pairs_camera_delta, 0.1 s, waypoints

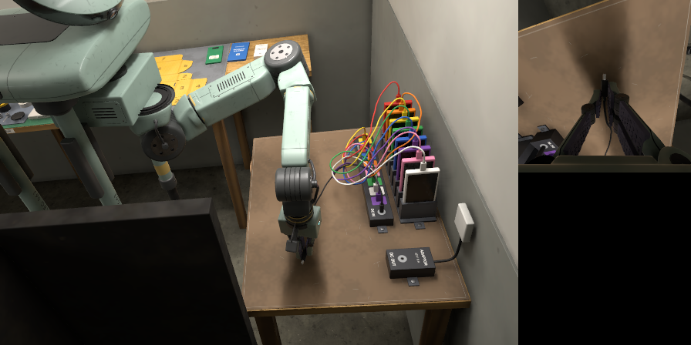R 110 182 1053, 16 65 75, -95 -11 30, 9. Base. Camera 1665, -15 -74 -66

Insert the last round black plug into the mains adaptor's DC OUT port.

position x=+54 y=-30 z=-11 rotation rx=+11.1 ry=-3.0 rz=-5.8 grip=-9 | base forward=+0 left=+0 turn_left=+0.0
